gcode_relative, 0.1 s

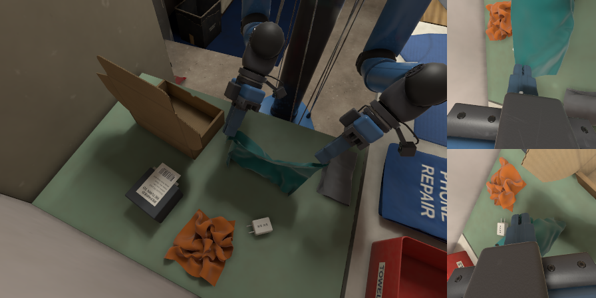R 607 -58 218, 70 -7 -71, -53 -72 -45, 2. L 586 173 233, 53 -44 -73, -76 14 -63, 1. Base. Camera 889 78 702, -41 -23 -88, -45 89 -2

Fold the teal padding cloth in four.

T1 G91 G1 X-8.4 Y-0.1 Z-10.0 A0.0 B0.5 C0.0 S5.7
T2 G91 G1 X-9.4 Y-0.4 Z-10.8 A-0.1 B0.8 C0.0 S0.0
